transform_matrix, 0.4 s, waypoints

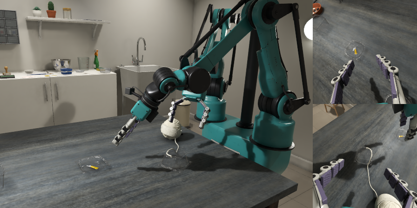R 370 29 129, 49 26 -83, 46 -89 0, 116. L 612 -14 114, 39 -43 -81, -75 -66 0, 70. Camera 935 721 446, -51 -82 -26, -85 52 2
right matrix: 0.740 0.461 0.489 0.370 0.383 -0.887 0.256 0.029 0.552 -0.002 -0.834 0.129; gripper: 0.116
left matrix: 0.539 -0.748 0.388 0.612 -0.609 -0.664 -0.434 -0.014 0.582 -0.003 -0.813 0.114; gripper: 0.070

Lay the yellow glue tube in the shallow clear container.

done
